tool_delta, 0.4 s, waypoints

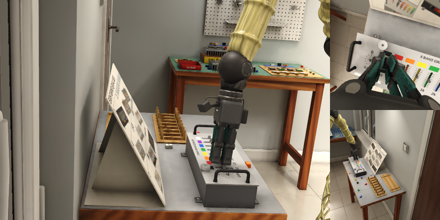R 176 428 1096, -7 98 -17, -9 16 98, 13. Camera 517, 2 28 96, 100 -7 0

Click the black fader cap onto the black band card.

R502495504498500500487
